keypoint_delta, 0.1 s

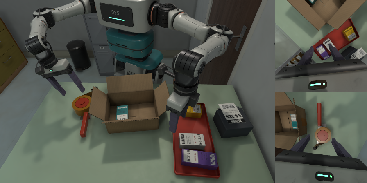R -351 579 593, 24 97 -2, -97 24 8, 98. L 115 531 364, -1 100 1, 58 0 82, 68. Base. Camera 736, -4 71 70, 100 6 0

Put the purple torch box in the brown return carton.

R500500500 L551504464487500505514500489 B500500500
